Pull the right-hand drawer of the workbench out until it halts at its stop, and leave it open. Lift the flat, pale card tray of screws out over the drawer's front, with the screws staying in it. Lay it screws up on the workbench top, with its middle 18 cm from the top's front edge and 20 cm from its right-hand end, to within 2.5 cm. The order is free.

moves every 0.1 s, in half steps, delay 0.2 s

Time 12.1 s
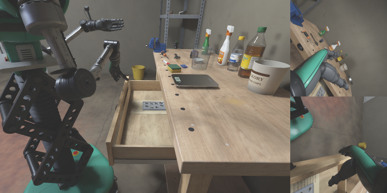C528 R467583460548588505439529574096t515488623i521605624m504606625r487606622l472603603e443550363 L452506510568488428427497432096t515512623i521394624m504394625r487393622l472396602e342551481

R557494482509544544500
R559506478505546542500e488506512
R561520474501548540500e487506516
R557538474497548536500
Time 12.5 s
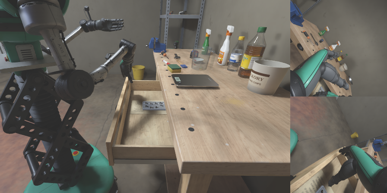C528 R478581457517598504462503592096t515488623i521606624m504606625r487607622l473602603e442551363 L452506510568488428427497432096t515512623i521394624m504394625r487393622l472396602e342551481

R551550478495546528500
R526554487495534516500
R498552494496518506500
R476538499498508500500
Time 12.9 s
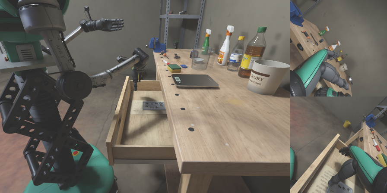C528 R488590451492600501496499600096t515488623i521606624m504606625r487607622l473602603e439552367 L452506510568488428427497432096t515512623i521394624m504394625r487393622l472396602e342551481

R464520501
R458508501
R456504499
R456500499
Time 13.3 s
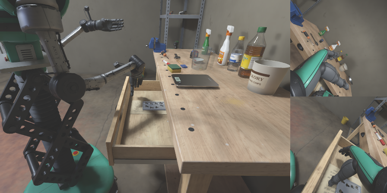C528 R483597451491600500502500600096t515488623i521606624m504606625r487607622l473602603e434553365 L452506510568488428427497432096t515512623i521394624m504394625r487393622l472396602e342551481

R456498501
R442500502e487496472
R430500502t503500500i505499501e483494467
R430500500t504500500i506499500
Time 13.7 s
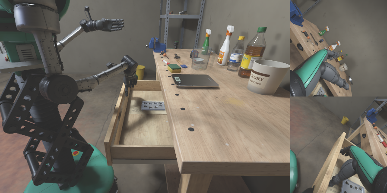C528 R474597451492600500503500600096t512487623i516606624m504606625r487607622l473602603e428553362 L453506510568488427427496432096t515512623i521394624m504394625r487393622l472396602e342551481

R434500500i505499500
R444500500t504501501i505499501
R456500501i506499501
R472500499
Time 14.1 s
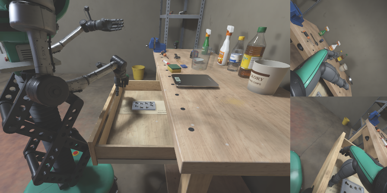C528 R461597451492600500502500600096t514487623i518606623m504606625r487607622l473602603e423552357 L452506510568488428427497432096t515512623i521394624m504394625r487393622l472396602e342551481

Ri506499500
hold
hold
Ri501502499
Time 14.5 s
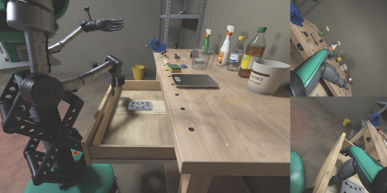C528 R457596451492600501502500600096t515488623i523604625m504606625r487607622l473602603e419552356 L452506510568488428427497432096t515512623i521394624m504394625r487393622l472396602e342551481

R492504500
R488504500i500503499
R484504499
R482504499t504501500e504498490
R482504499i502503499e510496486
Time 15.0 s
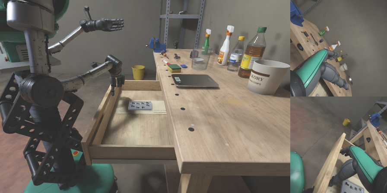C528 R456596451492600501502500600096t514488623i522604625m504606625r487607622l473602603e419552355 L452506510568488428427497432096t515512623i521394624m504394625r487393622l472396602e342551481

R482504499t505500500e510496486
R482504499t505501501i502503499e504496490
R480504499t505501501i502503499
R480504501t505501501i502503499
